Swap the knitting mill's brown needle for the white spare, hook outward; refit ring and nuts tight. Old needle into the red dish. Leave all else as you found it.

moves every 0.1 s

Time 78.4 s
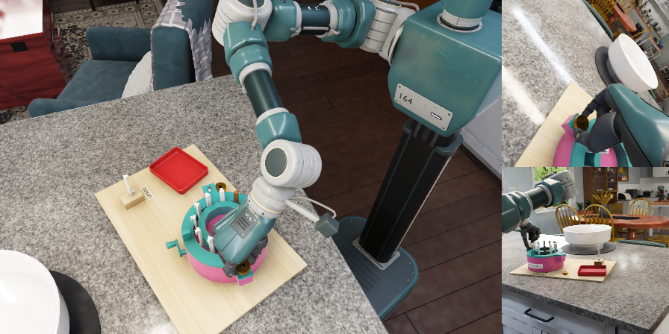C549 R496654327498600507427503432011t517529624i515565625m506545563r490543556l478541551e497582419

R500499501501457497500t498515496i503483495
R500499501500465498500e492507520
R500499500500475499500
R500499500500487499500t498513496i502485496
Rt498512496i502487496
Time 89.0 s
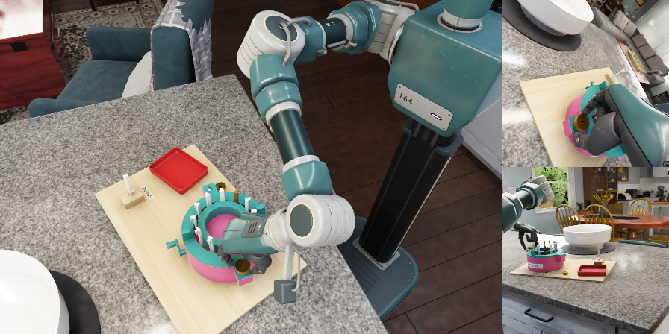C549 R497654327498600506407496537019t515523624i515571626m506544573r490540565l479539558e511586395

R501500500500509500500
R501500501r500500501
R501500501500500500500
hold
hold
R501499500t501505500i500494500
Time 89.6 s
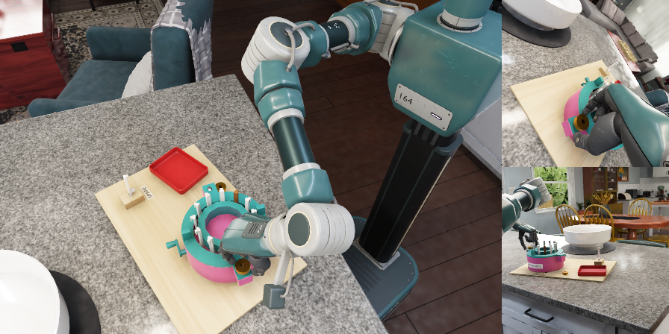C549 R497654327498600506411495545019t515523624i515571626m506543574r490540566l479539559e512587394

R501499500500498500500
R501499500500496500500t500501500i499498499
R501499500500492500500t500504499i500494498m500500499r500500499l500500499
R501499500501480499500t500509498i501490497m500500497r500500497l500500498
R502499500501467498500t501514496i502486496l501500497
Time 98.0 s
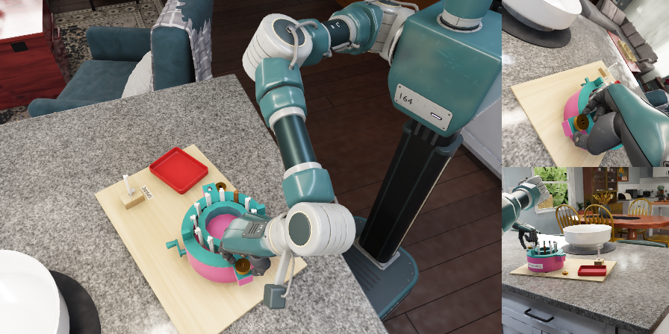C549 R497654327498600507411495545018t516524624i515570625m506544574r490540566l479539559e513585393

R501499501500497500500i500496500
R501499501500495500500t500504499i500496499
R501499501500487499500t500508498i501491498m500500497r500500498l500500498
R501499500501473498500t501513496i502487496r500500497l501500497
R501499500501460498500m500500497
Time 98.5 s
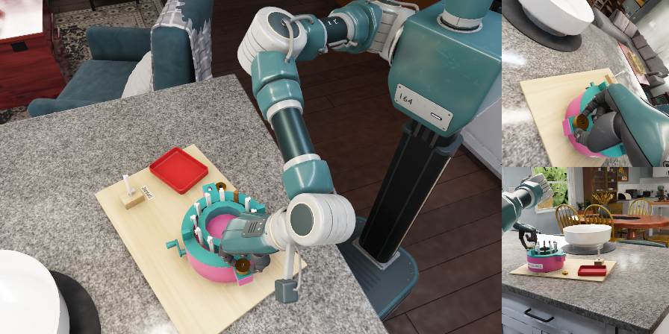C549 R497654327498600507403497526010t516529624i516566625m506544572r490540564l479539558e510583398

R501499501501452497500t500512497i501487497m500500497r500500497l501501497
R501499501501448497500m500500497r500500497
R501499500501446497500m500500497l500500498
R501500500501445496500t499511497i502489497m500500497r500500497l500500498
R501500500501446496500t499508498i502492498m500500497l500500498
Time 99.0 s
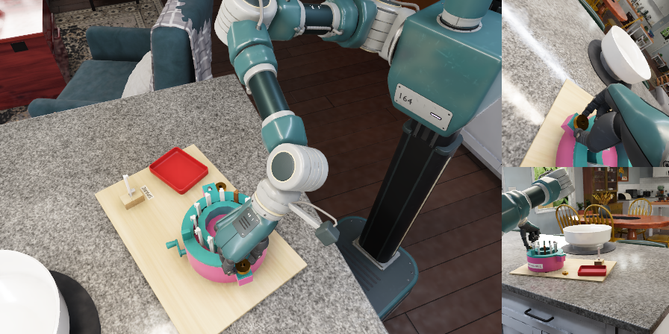C549 R496654327498600507421503439010t516529624i515565625m506544567r491540560l479540554e498581418

R501500500500453497500t499505499i501494499m500500497r499501497l500501498
R501500500500464498500t499504499i501496499m500501498r499501499
R501500500500478498500t498503499i500497499m500501500r499502500l500501500
R501500500500491499500t498502499i500498499m500500502r500501501l500500501
Rt498503499i500497499m500499503r500500502l500499502
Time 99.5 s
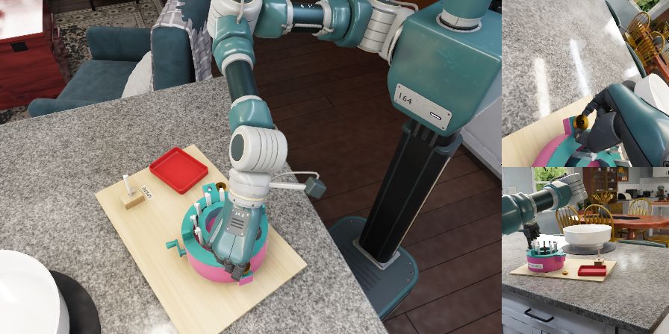C549 R496654327498600506465505407012t516528624i515566625m506544565r490542558l478541553e494585428

R502500500t499508498i501493498
Rt500512497i502488497m500500499r500501500l501500500
Rt500506499i501494499m500501499r500501499l500501499
R502500500501501500500t500499500i500501500r500500499
R502500500501504500500t500498500i500502500m500500501
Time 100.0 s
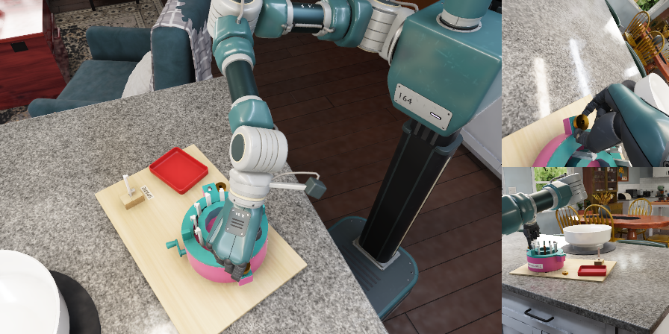C549 R496654327498600507463505407013t516528624i515567625m506544566r490542559l478541553e494585428

R502500500500508500500t500497500i500502500
R502500500499517501500t500497500i500502500
R502499500499528502500i500502500e508489484
R502499500500539502500t500498500r500500501l500499501
R502499499500547503500t500498500m500500503r500498503l500500502
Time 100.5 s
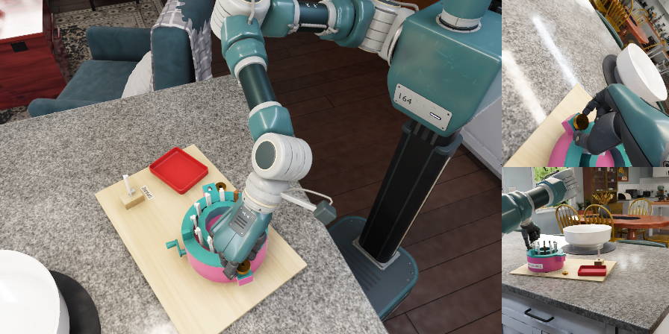C549 R496654327499600507426504433017t516524624i515570625m506544567r490541559l478540554e497581422

R502500499499552504500m500500505r500498503l500500502
R502499500499553504500i500501500m500500505r500498503
R502499500499553503500m500499503r500500502l500500502
R502499500499553503500m500500502r500500502
R502500500500547503500m500500502r500500502
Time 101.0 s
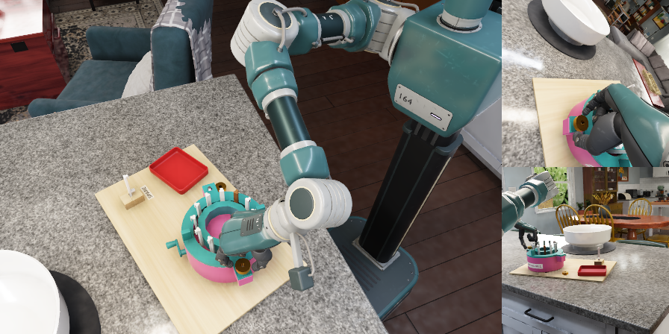C549 R497653327498600506402497520019t515523624i515571625m507543573r490539563l478541557e507582401

R502500500500535502500r500501503l501499503
R502500500500521502500
R501500501500509501500l501499502
hold
R501499501
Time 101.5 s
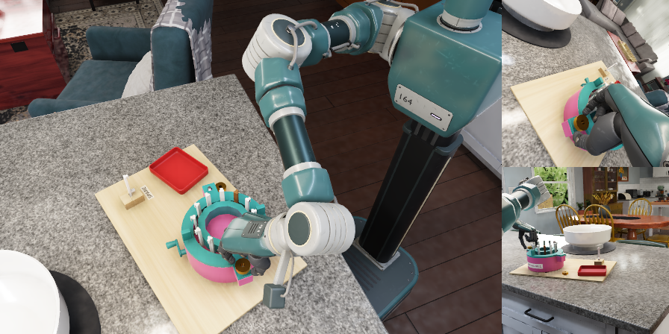C549 R497654327498600507411495545019t515523624i515571625m507543574r490540566l479539559e513586394

R501499500500500500500
Rt500504500i500496500
R501500500500499500500
R502500500500497500500
R501500501500495500500i500499500
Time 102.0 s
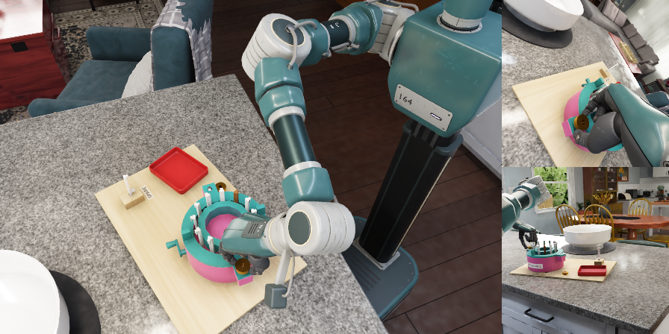C549 R497654327498600507410496543013t516527624i515568625m507543574r490540566l479539559e512585394

R501499501500487499500t500505499i501495499m500500499r500500499l500500499
R501499501501473498500t500510498i501489498m500500497r500500497l500500497
R501499501501460498500t500513497i501487497
R501499501501452497500m500500497r500500497l501501497
R501499501501448497500t500513496i502487496m500500497r500500497
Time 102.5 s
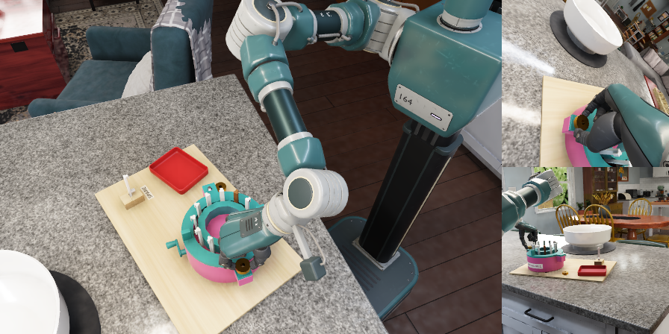C549 R497654327498600507401500483010t516529624i515565625m507543570r490540562l479540556e505581405

R501500501501446497500m500500497r500500497l501501498
R501500500501445497500t500511497i502489497m500500497r500500497l500500498
R501500500501445496500t499511497m500500497l500500498
R501499500501452497500t499512497i502488497m500500497r500501497l500500498e486509531
R501499500500464498500m500500497l500501498
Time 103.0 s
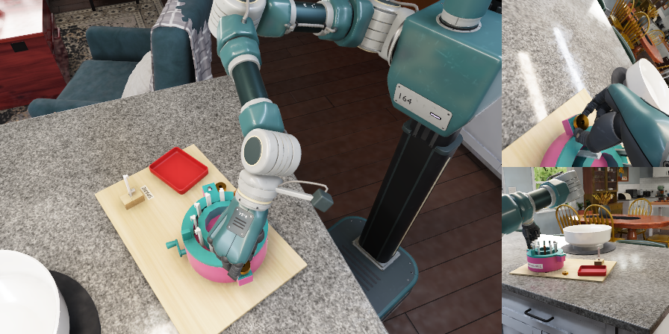C549 R496653327497600507453505412010t517529624i515565625m507543565r490541558l479541553e495583425

R501500500500479498500
R501500500500491499500t499510497i502489497m500501498r499501499l500501499
Rt498509498i501491498
Rt498508498i501492498m500501499r500501499
Rr500501499
Rt499507498i501493498
Rt499506499i501494499m500500501
hold
Rt499508498i501493499
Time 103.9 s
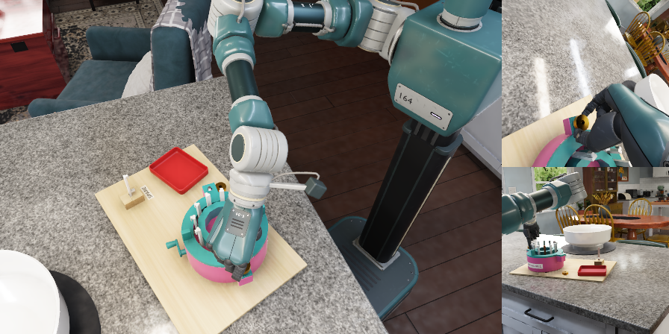C549 R496654327498600506464505407011t516529624i515566625m507545563r490542556l478542551e494585428

Rt499507498
R501501500t498505499i500495499m500500501r500500501l500499501
Rt498503499i500497499m500500502r500500502l501499502
Rt499502499i500498499l500499501
R501500501500501500500t500501500i501499500m500500499r500500499l500501500
R501500501500502500500t501500500i500500501l500501499
R501500500500506500500t500499500i500501500
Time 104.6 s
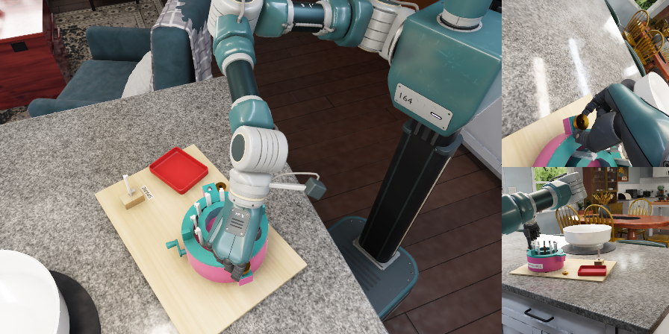C549 R496654327498600506462505408013t517528625i515567626m507545564r490542557l478542552e494585428

R502500500500511501500t500498500i500501500
R502500500500522501500t499497500i500502500
R502499500499533502500t499496500i500504500
R503499499499544503500t500497500
R503499499499550503500t500498500i500501500m500499503r500499502l500500501
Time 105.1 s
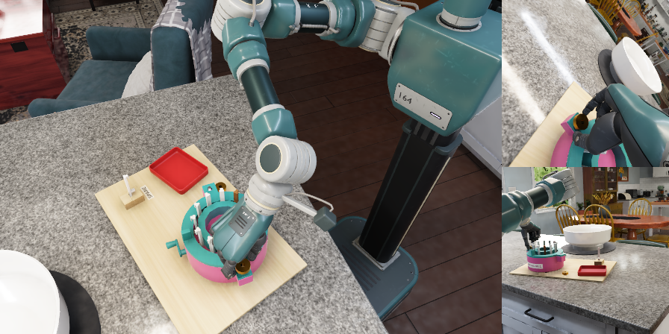C549 R496654327499600506420503440019t516523625i515571625m507544564r490542557l478542552e497581420

R502499499499553503500m500500506r500499504l501498505e522495457
R501499499499553504500m500499507r500499503l500499504
R502499500499553504500m499500506r500499506
R503499500500551503500t499500500m499500504l501498503
R503500500500541502500r500500504l501498503
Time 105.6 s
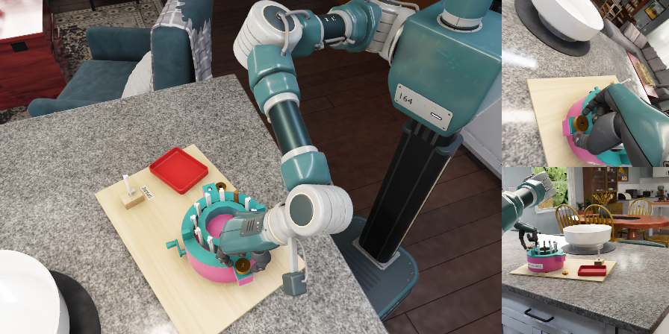C549 R497653327498600506404497528019t515523625i515571626m506544573r490540564l479539557e509582399

R502500499500528502500m500500502r500500502l501499503
R502500500500515501500
hold
R501499501
hold
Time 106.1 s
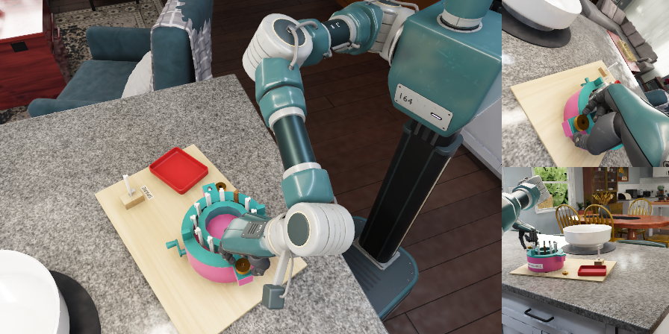C549 R497654327498600507411496545019t515523625i515571626m506543574r490540566l479539559e513585393

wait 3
R501499500
hold
R501499500
hold
hold
Rt500505500i500495500
R502500500500499500500t500505499i500495499
R502500500500496500500t500502500i500498500
R501499501500492500500t500502500i500497500
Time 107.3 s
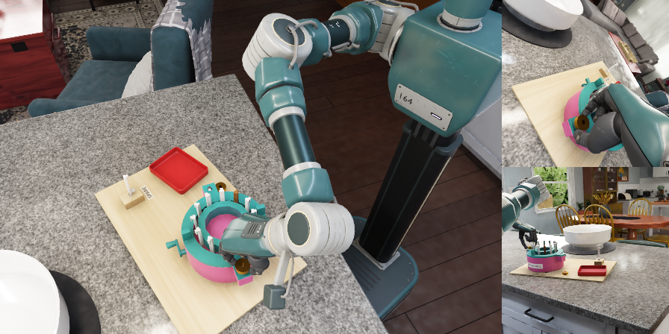C549 R497654327498600507410496543013t515527624i515567625m506543574r490540566l479539559e513585394

R501499501500480499500t501507498i501492498m500500499r500500499l500500499
R501499501501466498500t501513497i501486496m500500497r500500497l500500497
R501499501501455497500t501513497i502486496l501500497
R501499501501449497500m500500497r500500497l501501497
R501500501501447497500t500513497m500500497r500500497l501501498
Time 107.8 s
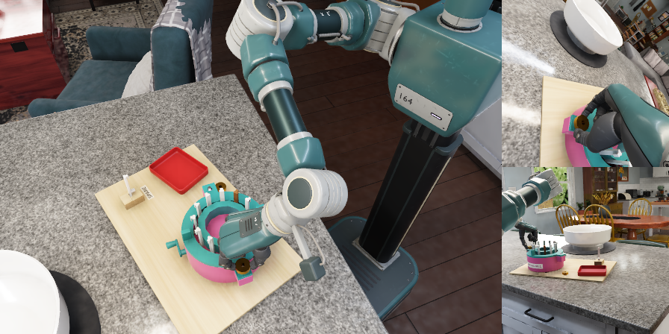C549 R496654327498600507401500483011t516528624i516565625m506544571r490540563l479539556e504580407

R501500500501446497500t499511497i501489497m500500497r500500497l500500498
R501500500501445496500t499509498i501491498m500500497r500500497l500500498
R501500500501447497500t499507498i501493498m500500497l500500498
R500500500500458498500t499505499i501494499m500500497r500501498l500501498
R501500500500471498500t498503499i500496499m500501498
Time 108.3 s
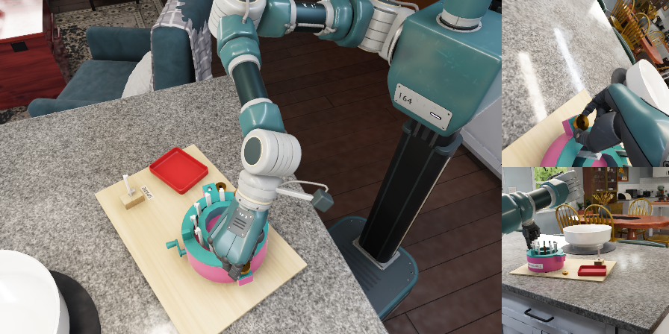C549 R496654327497600507453505412011t516528624i516565625m506544566r490540559l479540553e495583426

R501499500500485498500m500501500r499502500l500501500
Rt498503499i500497499m500500502r499501501l500500501
Rr500500502l500500502
Rt498506499i501494499
Ri501494499r500501500
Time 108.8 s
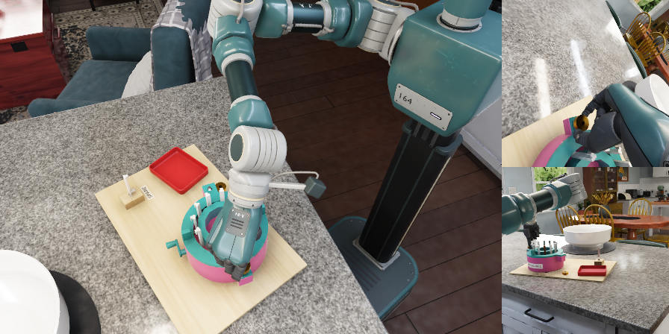C549 R496653327498600506465505406012t516528624i515566625m506544567r490541560l478541554e494585428

R501500500500501500500t499502500i500498500r500500499l500500499
R501501500500503501500t500499500i500501500m500500499
R501501501500506501500t500498500i500502500
R501500500500511501500t500498500i500502500
R502500500500522501500t500497500i500503500e506491488
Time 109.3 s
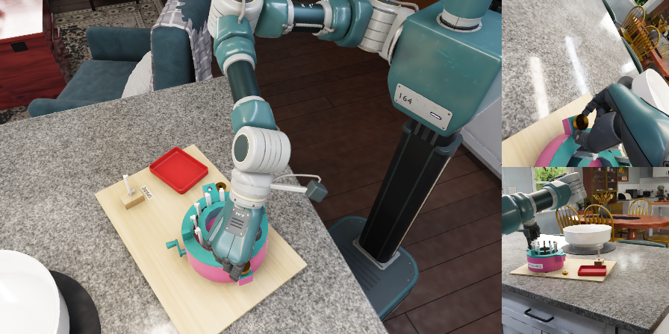C549 R496654327498600506457505410015t516526625i515568625m506544566r490541559l478541553e494584427

R503500500500534502500t500497500m500500502r500500501l500500501
R503499499499544503500m500500505r500500503
R503499499499550503500i500501500m500500506r500500504l500500502
R502499499499552503500t500499500m500500502
R501499500499553503500t499500500m500500502r500500502l501498503
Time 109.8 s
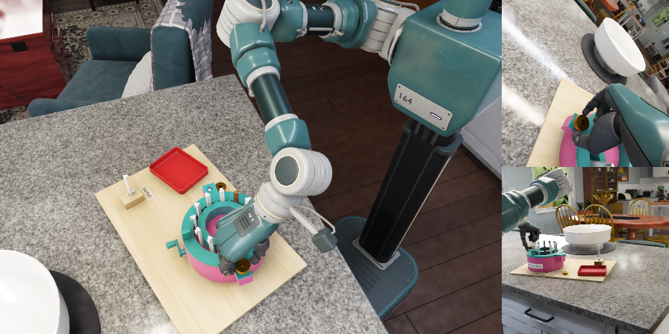C549 R496654327499600506406501465019t516523625i515571625m506544571r490541563l478541555e501580412

R502500500499553504500m500500502r500500502l501498503
R502500500500552504500r500500502l501499503
R503500500500541502500m500500502
R502499500500528501500r500499501
R502500501500515501500r500499501l500500501
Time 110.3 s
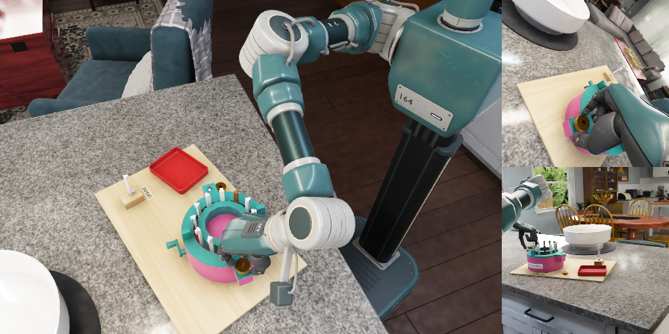C549 R497653327498600506409496540019t515523625i515571625m507543574r490541565l479539559e512585395

hold
hold
hold
R501499500500499500500t500505500i500495500
R501499500500498500500t500505499i500496499
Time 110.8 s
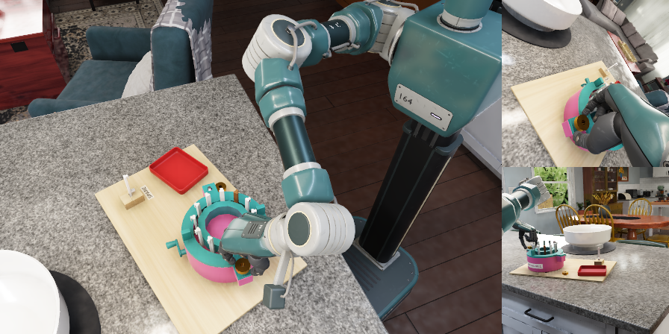C549 R497653327498600507411495544015t515526625i515568625m507543574r490540566l479539559e513586393

R501499501500496500500t500502500i500498500
R501500501500492500500t500502500i500498500
R501500501500480499500t501507499i501493499m500500499r500500499l500501499
R501499501501467498500t501513497i501487497m500500497r500500497l501500497
R500499501501456497500t501513496i502487496l501500497
